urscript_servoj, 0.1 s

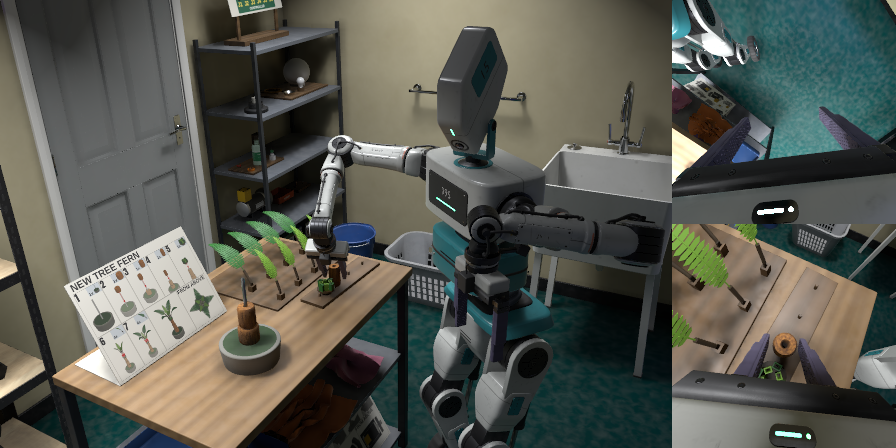R joints 96 49 -125 107 86 -90 2, 346 -363 52, -28 -42 -86, -83 56 0, 54. L joints 25 106 -8 119 111 -98 26, 308 429 287, 0 0 -100, 0 100 0, 128. Torso joints 391. Base. Camera 947 1398 1069, -30 -86 -41, -94 35 -4
servoj([1.6838, 0.8546, -2.1858, 1.8664, 1.5032, -1.5716, 0.0315]) # right
rq_move(148) # right
servoj([0.4360, 1.8492, -0.1450, 2.0738, 1.9412, -1.7064, 0.4490]) # left
rq_move(0) # left
set_torso([0.391])
set_base([0.000, 0.000, 0.0000])

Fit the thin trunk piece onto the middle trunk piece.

servoj([1.6794, 0.8543, -2.1866, 1.8661, 1.4970, -1.5656, 0.0345]) # right
rq_move(201) # right
servoj([0.4370, 1.8491, -0.1459, 2.0738, 1.9413, -1.7064, 0.4488]) # left
set_base([0.000, 0.000, -0.0004])
